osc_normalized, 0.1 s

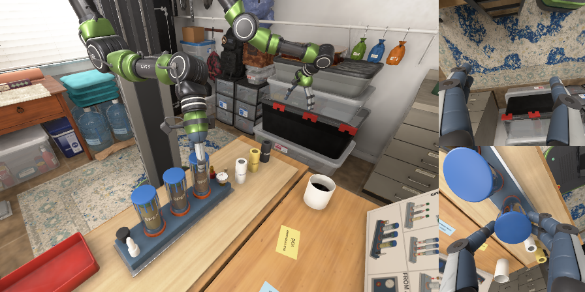R 622 -62 1021, -1 0 -100, -94 34 1, 47, tips 0 -32 145, 12 33 146, -12 33 147. L 442 593 970, 0 0 -100, -100 0 0, 126, tips 0 75 145, 12 -74 147, -12 -74 147. Base. Camera 1014 -248 1383, -68 44 -59, 55 84 -1

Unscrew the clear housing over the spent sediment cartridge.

[0.003, 0.000, 0.001, 0.001, -0.008, 0.156, 0.49, 0.000, -0.051, 0.016, 0.000, 0.043, 0.009, 0.000, 0.043, 0.009, 0.000, 0.000, 0.000, 0.000, 0.000, 0.000, -1.00, 0.000, 0.000, 0.000, 0.000, 0.000, 0.000, 0.000, 0.000, 0.000, 0.000, 0.000, 0.000]
